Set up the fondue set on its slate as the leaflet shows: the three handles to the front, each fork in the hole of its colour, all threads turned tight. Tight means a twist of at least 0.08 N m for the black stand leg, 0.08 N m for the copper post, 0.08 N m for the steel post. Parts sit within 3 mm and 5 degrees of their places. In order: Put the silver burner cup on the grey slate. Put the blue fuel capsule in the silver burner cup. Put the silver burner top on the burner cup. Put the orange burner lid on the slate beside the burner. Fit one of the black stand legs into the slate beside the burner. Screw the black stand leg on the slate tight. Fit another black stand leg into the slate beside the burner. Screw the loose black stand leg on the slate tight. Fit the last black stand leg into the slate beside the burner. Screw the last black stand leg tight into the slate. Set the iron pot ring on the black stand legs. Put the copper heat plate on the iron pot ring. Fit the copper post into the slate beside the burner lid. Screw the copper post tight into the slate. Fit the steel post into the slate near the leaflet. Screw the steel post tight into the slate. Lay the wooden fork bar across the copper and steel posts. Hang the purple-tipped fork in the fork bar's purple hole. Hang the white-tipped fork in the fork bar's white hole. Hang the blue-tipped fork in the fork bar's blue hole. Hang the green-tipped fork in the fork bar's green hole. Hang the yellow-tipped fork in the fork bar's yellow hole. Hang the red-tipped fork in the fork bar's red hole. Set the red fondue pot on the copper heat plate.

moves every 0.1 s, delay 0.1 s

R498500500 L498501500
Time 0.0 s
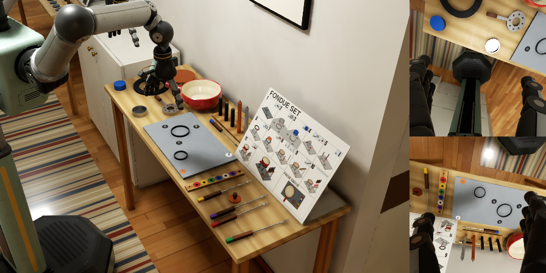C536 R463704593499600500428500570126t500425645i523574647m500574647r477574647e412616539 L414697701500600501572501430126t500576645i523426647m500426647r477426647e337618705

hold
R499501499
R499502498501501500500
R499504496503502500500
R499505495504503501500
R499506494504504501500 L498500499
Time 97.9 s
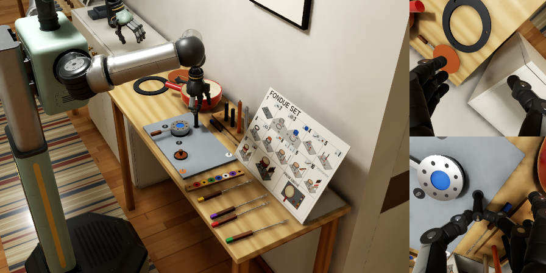C536 R487756654499600499543501590009t500486644i523578645m500513646r477577645e484659586 L409729769533594491415533541088t500554645i523448647m500448647r477448647e314668759

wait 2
Rt500510496m500485494
Rt500499500m500499500
Rm500501500
hold
R498500499t500499500
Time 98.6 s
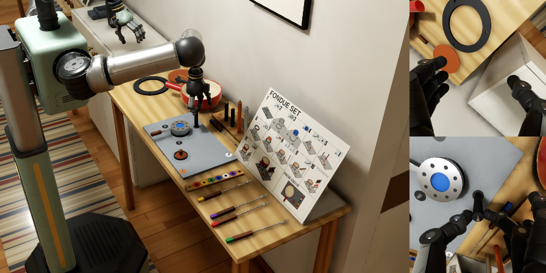C536 R487756654499600499544501590013t500484645i523578645m500515646r477577645e484659586 L409729769533594491415533541088t500554645i523448647m500448647r477448647e314668759

R499499499m500500499
R499491499t500495500i500502499m500504500r500502499e497487501
R500482499t500492500i500513493m500507500r500512494e494477503
R505480501500498500500t500493500i500514492m500507500r500517491e494479502
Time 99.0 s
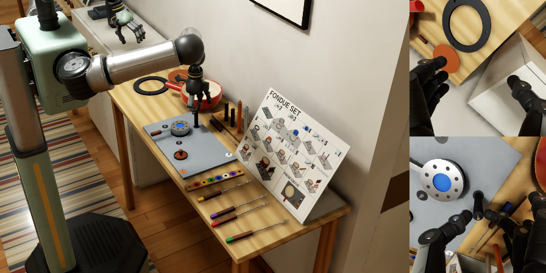C536 R487753655499600499544501590018t500482645i523579645m500517646r477578645e483657586 L409729769532594491415533541088t500554645i523448647m500448647r477448647e314668759

R510484503500493500500i500514492m500504500
R516490504500479500500i500512492r500513491
R520495506501464500500i500510492r500509493
R521497506501456500500r500508494
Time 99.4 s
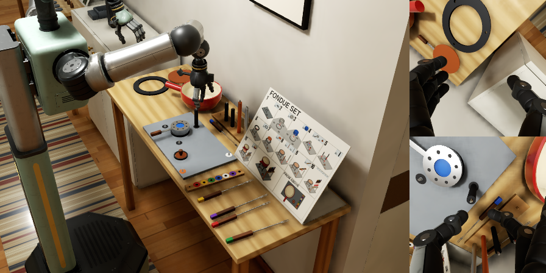C536 R492747656499600499523501597028t500476645i523597634m500522646r477596635e481650588 L409729769533594491415533541088t500554645i523448647m500448647r477448647e314668759

R519497506500452500500
R518497506500450500500i500504496
R519497506501449499500i500507494r500502498
R520497506501449499500
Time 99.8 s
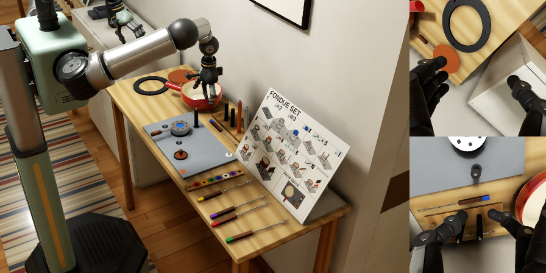C536 R499746659499600499462500592029t500476645i523597634m500522646r477601631e479647593 L409729769533594491415533541088t500554645i523448647m500448647r477448647e314668759

R519497505500450499500i500504496e496500516
R519497506500450500500e497504516
R519498506500451500500e496503516
R520497506500455499500e496505518
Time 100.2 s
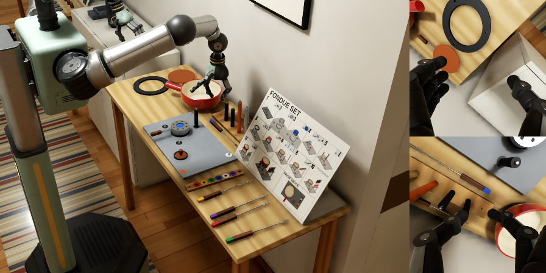C536 R509744663499600499406499533029t500476645i523602630m500522646r477601631e477647599 L409729769533594491415533541088t500554645i523448647m500448647r477448647e314668759

R520498506501463499500e496506518
R516505505501478500500e497510517
R511511502500491500500e499514514
R505510500
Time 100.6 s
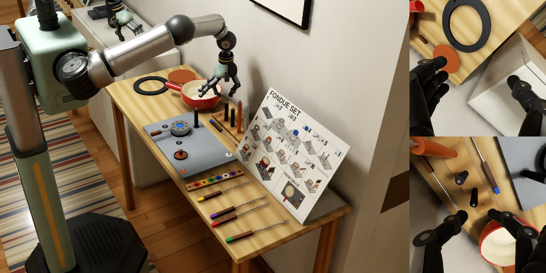C536 R516744666499600500401499490029t500476645i523602629m500522646r477601631e476649606 L409729769533594491415533541088t500554645i523448647m500448647r477448647e314668759

hold
hold
hold
R499512499
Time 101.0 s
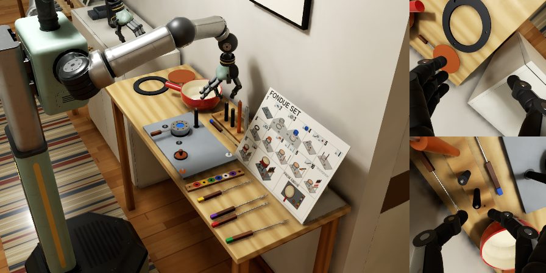C536 R518746666499600500401499488029t500476645i523602629m500522646r477601631e476652607 L409729769533594491415533541088t500554645i523448647m500448647r477448647e314668759

R500523499501500499500
R500526499e505520502
R500521498e504519503
R499512498
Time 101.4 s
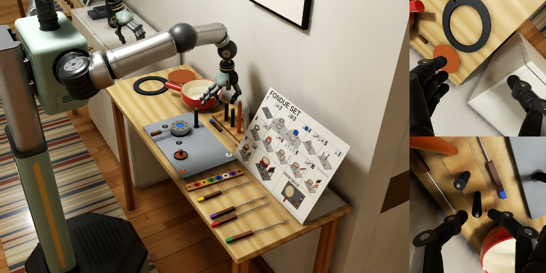C536 R518755667500600500401500487029t500476645i523602629m500522646r477601631e478657607 L409729769533594491415533541088t500554645i523448647m500448647r477448647e314668759

R499503499
hold
hold
Rt500501500m500499500r500502498
